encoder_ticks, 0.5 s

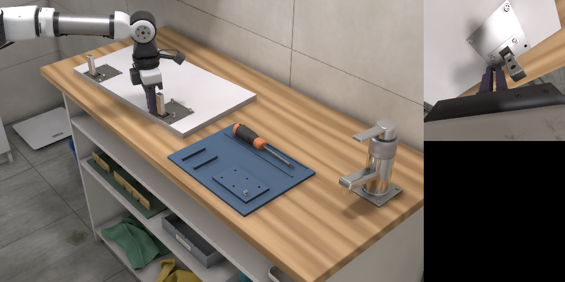R joints -72 94 98 86 86 82 168, 738 283 39, 0 0 -100, -3 -100 0, 8. Torso joints 609. Camera 481 -944 778, 27 78 -57, 94 -35 -4
1226,3114,3163,3029,3021,2983,3964,8,609

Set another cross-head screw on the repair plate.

1224,3113,3163,3030,3022,2980,3967,23,609
